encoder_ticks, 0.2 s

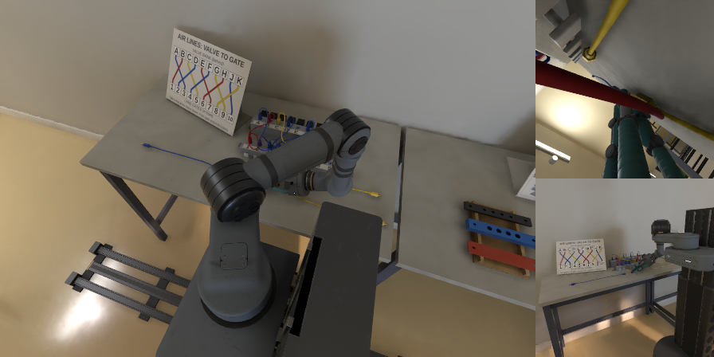R joints 67 63 81 97 25 82 -112, 181 -396 20, 93 1 -37, -37 0 -93, 18. Torso joints 833. Base. Camera -37 101 796, 19 -54 -82, -95 -32 0
2810,2767,2967,3154,2334,2982,776,18,833,0,0,2048

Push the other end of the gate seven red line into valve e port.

2808,2768,2965,3156,2334,2974,782,0,833,0,0,2048
